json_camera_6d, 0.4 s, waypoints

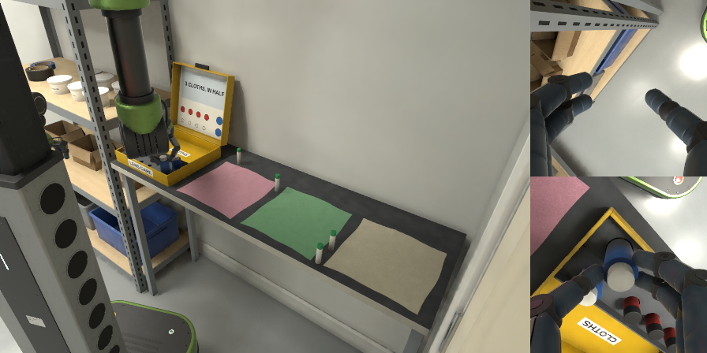R -350 -61 1243, -2 84 54, -97 11 -22, 25, tips 0 -21 146, 12 21 147, -12 20 147. L -695 -42 1211, 2 48 88, -7 88 -48, 50, tips 0 34 145, 12 -32 147, -12 -32 147. Base. Camera 718, 2 -84 -54
{"right": {"position": [-0.350, -0.061, 1.243], "rotation": [0.244, 0.528, -0.814, -0.970, 0.112, -0.218], "gripper": 0.025, "thumb": [0.000, -0.021, 0.146], "index": [0.012, 0.021, 0.147], "middle": [-0.012, 0.020, 0.147]}, "left": {"position": [-0.695, -0.042, 1.211], "rotation": [0.997, 0.053, -0.048, -0.070, 0.877, -0.476], "gripper": 0.050, "thumb": [0.000, 0.034, 0.145], "index": [0.012, -0.032, 0.147], "middle": [-0.012, -0.032, 0.147]}, "base": [0.000, 0.000, 0.000]}

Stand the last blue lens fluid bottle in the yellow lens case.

{"right": {"position": [-0.350, -0.051, 1.250], "rotation": [0.243, 0.530, -0.812, -0.970, 0.120, -0.213], "gripper": 0.010, "thumb": [0.000, -0.012, 0.143], "index": [0.012, 0.015, 0.145], "middle": [-0.012, 0.013, 0.145]}, "left": {"position": [-0.694, -0.043, 1.211], "rotation": [0.997, 0.053, -0.048, -0.070, 0.877, -0.476], "gripper": 0.050, "thumb": [0.000, 0.034, 0.145], "index": [0.012, -0.033, 0.147], "middle": [-0.012, -0.033, 0.147]}, "base": [0.000, 0.000, 0.000]}
